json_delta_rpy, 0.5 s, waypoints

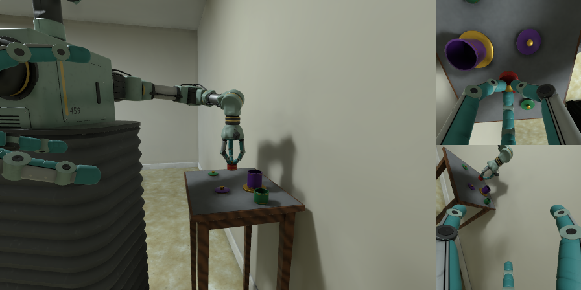R 323 -314 294, 60 78 -16, 75 -49 44, 142, tips 0 -82 147, 71 41 147, -71 41 147. L 498 285 104, 0 0 -100, -75 -66 0, 8, tips 0 13 146, 10 -6 145, -9 -6 145. Camera 522 -544 314, -10 98 -17, 99 10 1

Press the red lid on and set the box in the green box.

{"right": {"position": {"x": 0.2, "y": -0.9, "z": -0.4}, "rotation": {"roll": 0.0, "pitch": 0.0, "yaw": 0.1}}, "left": {"position": {"x": 92.6, "y": -131.1, "z": 11.1}, "grip": 0.00, "thumb": {"thumb_x": 0.0, "thumb_y": -13.9, "thumb_z": -7.1}, "index": {"index_x": -17.7, "index_y": 10.4, "index_z": -11.9}, "middle": {"middle_x": 17.5, "middle_y": 10.4, "middle_z": -11.1}}}
